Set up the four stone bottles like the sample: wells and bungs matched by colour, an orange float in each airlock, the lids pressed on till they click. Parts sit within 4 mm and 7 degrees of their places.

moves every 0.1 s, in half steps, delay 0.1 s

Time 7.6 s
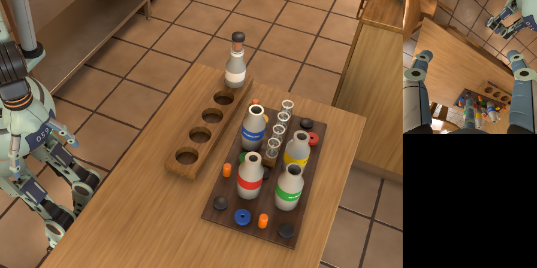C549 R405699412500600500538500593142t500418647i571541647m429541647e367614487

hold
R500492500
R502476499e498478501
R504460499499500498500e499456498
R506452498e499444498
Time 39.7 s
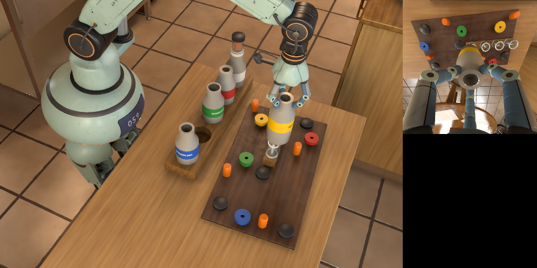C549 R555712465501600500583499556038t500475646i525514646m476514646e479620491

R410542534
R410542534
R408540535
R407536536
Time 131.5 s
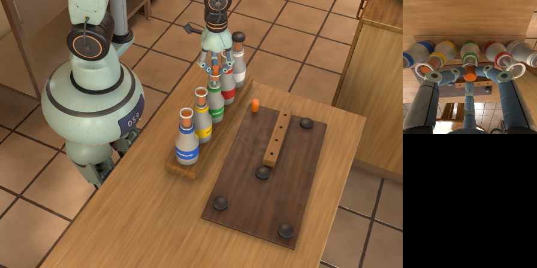C549 R511720507501600500583500556024t500480646i518510646m482509647e444601508

Ri504503500m495504500
hold
hold
R500498500
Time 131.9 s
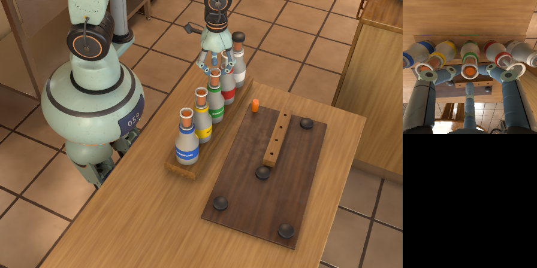C549 R511720507501600500583500556037t500473646i523513646m477513647e444601508

R502496499
R512486503500502500500
R527474512500504500500
R556474524500508500500
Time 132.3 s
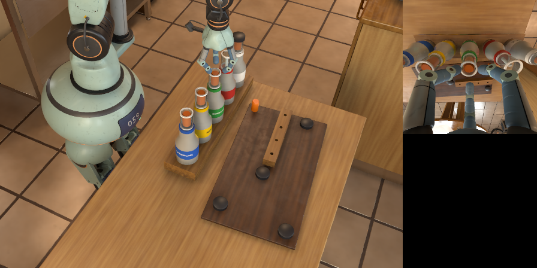C549 R513717507501600500583500556037t500473646i523513646m477513647e444601508

R582478534500512500500
R595488539500514500500
R594500540500514500500
R585528535502516499500
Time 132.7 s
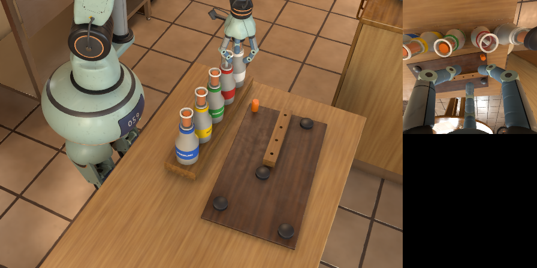C549 R531713515500600499588500548037t500473646i523513646m477513647e454604510

R572556530502516499500
R553580523502514499500
R538596516499514498500
R525604509499516498500
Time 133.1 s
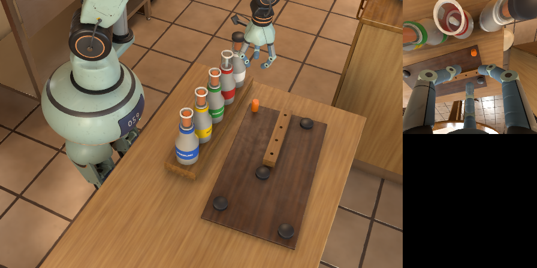C549 R545727521499600500593501538037t500473646i523513646m477513647e472612513

R516606506501516497500
R511604504501514497500
R505600502500512500500
R503582501500508500500
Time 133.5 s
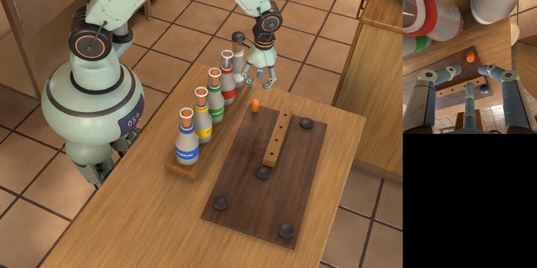C549 R548750522500600500596500527037t500473646i523513646m477513647e486623515

R502558499
R500532500
hold
hold
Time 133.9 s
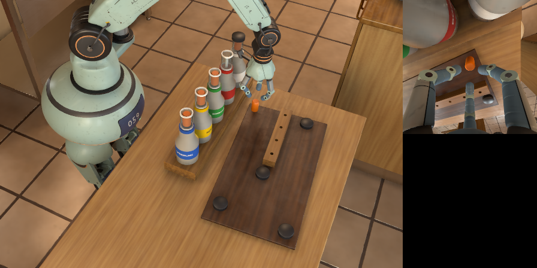C549 R549760522500600500597501525037t500473646i523513646m477513647e493631515

hold
R500520500
R500540500
R502548499
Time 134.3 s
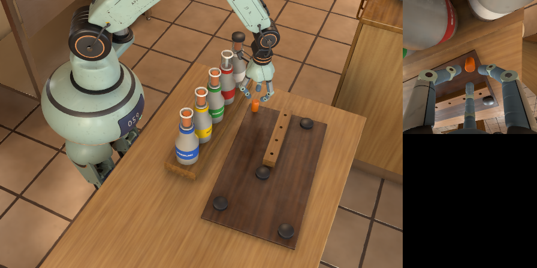C549 R548763522500600500597500525037t500473646i523513646m477513647e494632516

R502542499
R500526500
hold
hold
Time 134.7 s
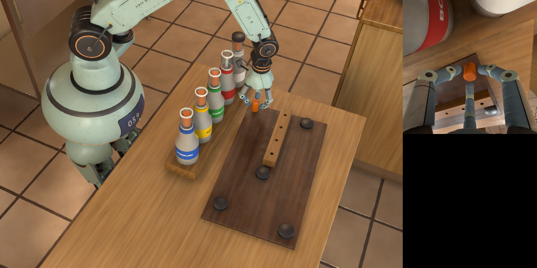C549 R549771522500600500597501525037t500473646i523513646m477513647e498637516

hold
Rt500511500i491494500m510494500
hold
Rt500511500i490494500m511494500
Rt500501500i498499500m503499499
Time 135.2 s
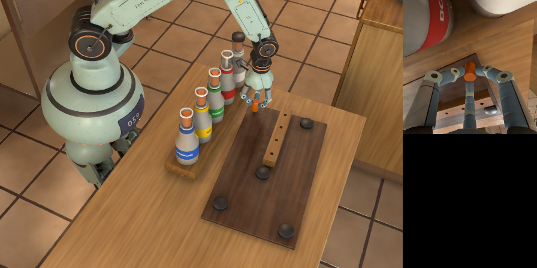C549 R549770522500600500597500525022t500481647i517509647m483509647e498637516

Rt500503498i495497497m506497496
R500498500502500499500t500506496i491495494m510494494
R500482500t500508496i490494494m510494494
R500460500
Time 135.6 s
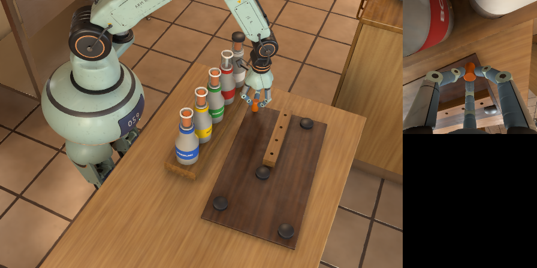C549 R549770522500600500597500525020t500482646i516509646m484509646e498637516

R498434501t500507497i491495496
R498414501
R494402501500496500500
R488400503498492501500
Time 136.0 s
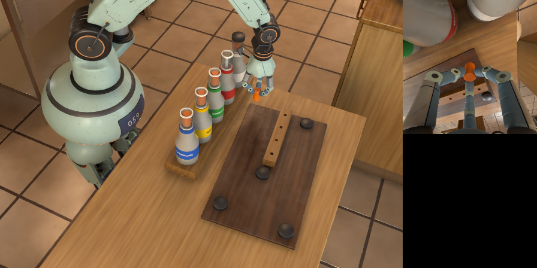C549 R548754522501600500597499525019t500482646i516509646m485508646e491629515

R482402503498486501500
R478404505500482500500
R475406507501480502500
R473406507501480502500
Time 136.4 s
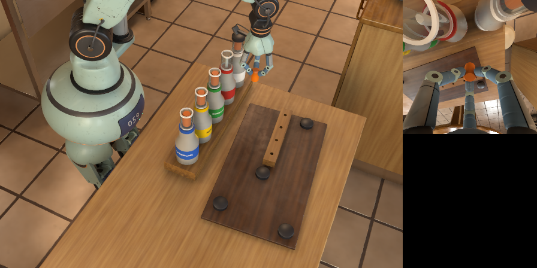C549 R544733523501600500593499536019t500482646i516509646m485508646e478617514

R468408507501480502500
R460414509500480500500
R445428513498480501500
R435446515499482503500
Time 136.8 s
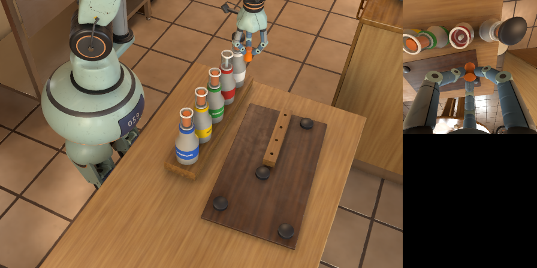C549 R536713525501600500587499550019t500482646i516509646m485508646e463607513

R438472514501488502500
R450496511
R473504507
hold
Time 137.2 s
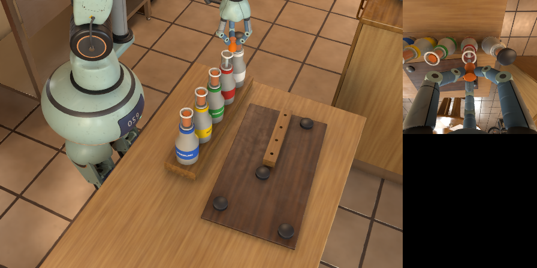C549 R524709528501600500583499556019t500482646i516509646m485508646e450602513

R502502499
hold
hold
hold
R491512504i491494495m509496496
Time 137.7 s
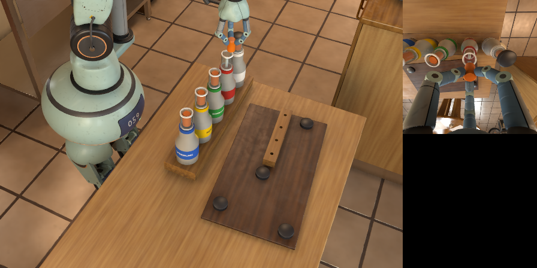C549 R524709528500600500583500556019t500482646i516509646m485508646e450602513

R483526505
R486526504
R494520502
R498522501
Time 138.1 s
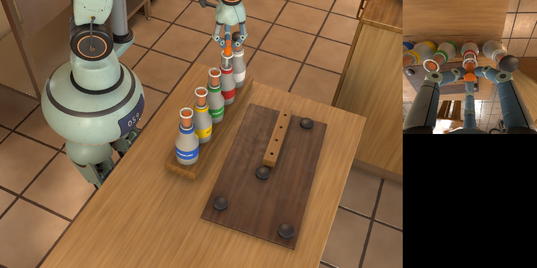C549 R522713529500600500583500556019t500482646i516508646m485509646e450602513

R500528500
R502526499
R500522500
hold
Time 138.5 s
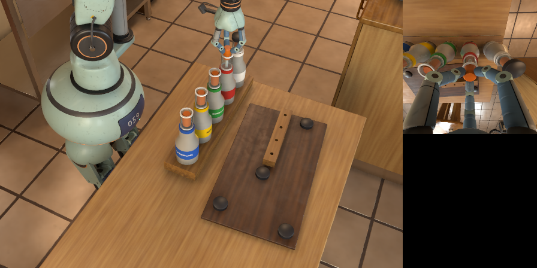C549 R522718529500600500583500556019t500482646i516508646m485509646e453603513

hold
hold
Rt500504498i496497498m504498498
Rt500501500i499500500m501500500
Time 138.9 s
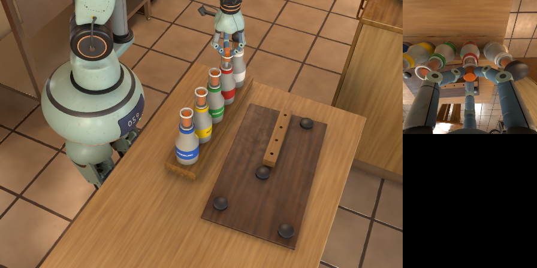C549 R521720529500600500583500556019t500482646i516508646m485509646e454604514

Rt500498500i502501500m498501500
Rt500496500i503502500m497502500
Rt500489500i509505500m490506500
Rt500483500i515509500m485509500
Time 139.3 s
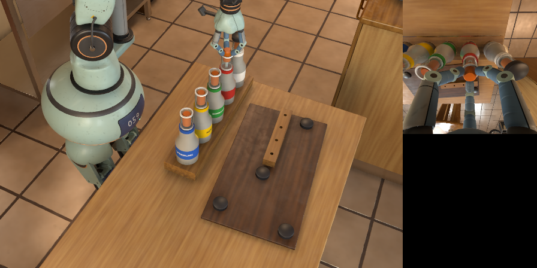C549 R521720529500600500583500556025t500479646i518510646m482510646e454604514

Rt500486500i512508500
Rt500492500i508505500m492505500
hold
hold
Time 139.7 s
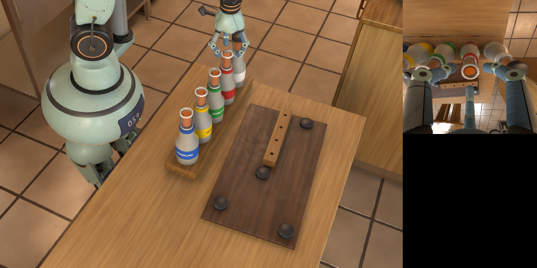C549 R521720529500600500583500556056t500464646i531518646m469518646e454604514

hold
hold
R508492499
R517478495
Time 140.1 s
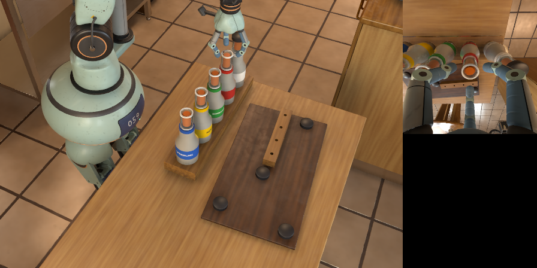C549 R522719529500600500583500556057t500463646i531518646m468518646e454604514

R538484486
R566508476
R586530472
R593544468
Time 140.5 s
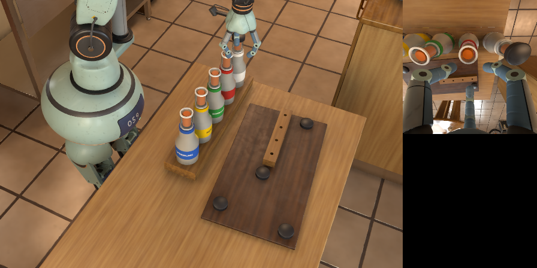C549 R532719525500600501583500556057t500463646i531518646m468518646e459606513

R595552468
R593554468
R591556469
R591560469
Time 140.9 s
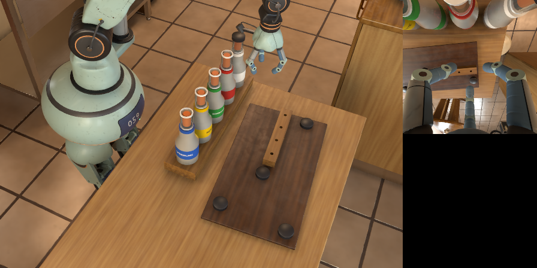C549 R552730518499600501583500556057t500464646i531518646m468518646e478617512

R591562467
R589564470
R586566472
R584570472499498498500
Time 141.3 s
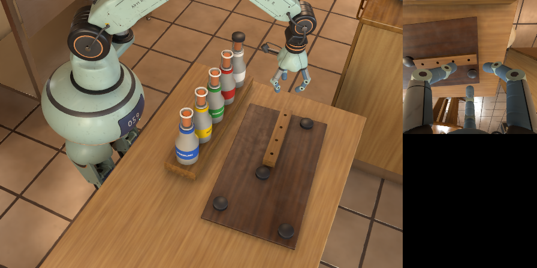C549 R572743511499600501583500556057t500464646i531518646m468518646e495633510

R579574472
R572580475
R557578482
R536570489
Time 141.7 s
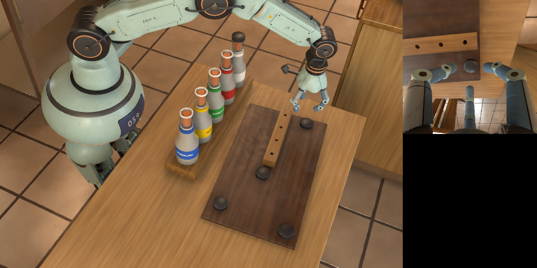C549 R588759506499600500583501556057t500464646i531518646m468518646e509656508

R517548495
R508522499
hold
R498500501499500498500
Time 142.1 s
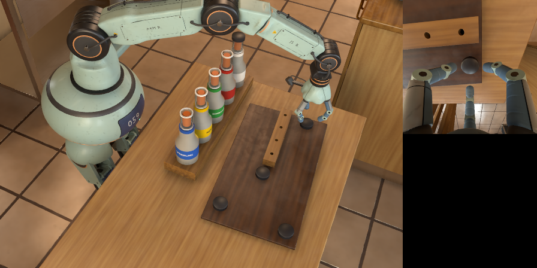C549 R592768504500600500583500556057t500464646i531518646m468518646e513669507

hold
hold
hold
R503520501
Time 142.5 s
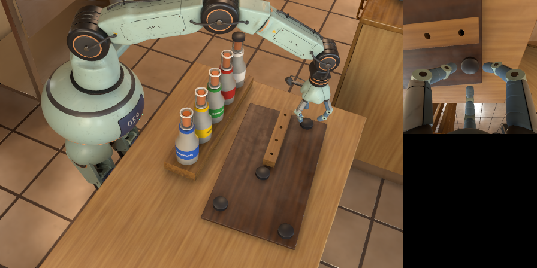C549 R591768504500600500583500556057t500464646i531518646m468518646e513668507

R503538501
R503544501
R500536500
R500526500
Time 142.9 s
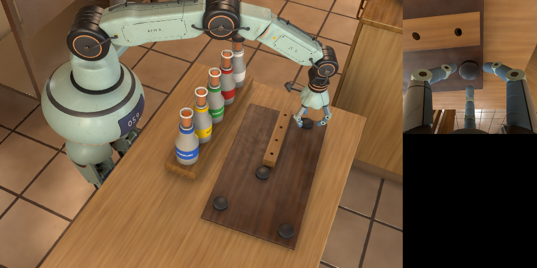C549 R592775505500600500583500556057t500464646i531518646m468518646e514673507

R500514500
hold
hold
R500500500
hold
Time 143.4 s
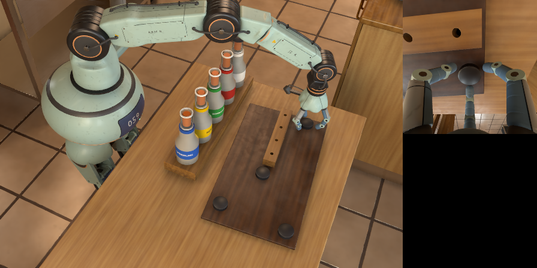C549 R592778505500600500583500556057t500464646i531518646m468518646e514675507

Rt500505500i495497500m505497500
Rt500511500i490494500m510494500
Rt500511500m510494500
Rt500505500i496498500m504497500
Rt500508497i489494495m511494495
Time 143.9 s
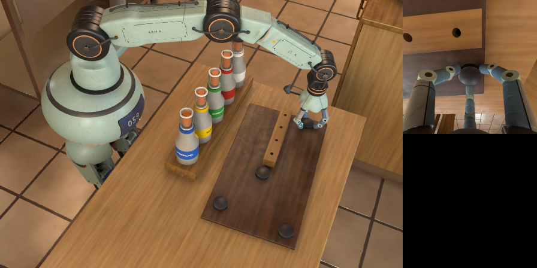C549 R592778505500600500583500556041t500472647i525514647m475515647e514675507

Rt500519491i475486486m525485486
Rt500530484i464479475m537479474
Rt500529484
hold
